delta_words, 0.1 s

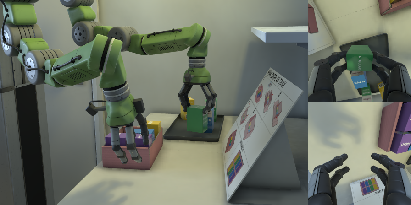R -55 298 838, 21 95 23, 21 -27 94, 56, tips 19 -36 146, 18 36 147, -18 37 147, -18 -36 146. L 147 291 1236, 0 100 0, -86 0 51, 57, tips 18 36 146, 18 -37 146, -18 -36 146, -18 37 146. Base. Camera 405, -1 21 98, 100 2 0

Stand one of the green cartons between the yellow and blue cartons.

R right 0 tipaway 0 close 1t500499500i500500500m500500500r500500500 L left 15 up 23 near 13 cw 22 close 14t500494499i500509498m500509498r500491498 B500500500
